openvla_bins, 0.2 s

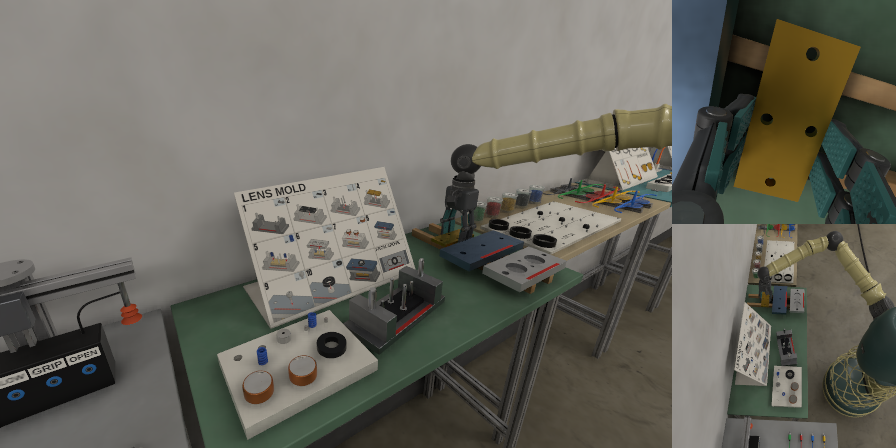R 378 28 1038, 1 92 39, -52 -32 79, 56. Camera 475, -2 -92 -38

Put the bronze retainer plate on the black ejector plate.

128 128 128 128 128 128 100
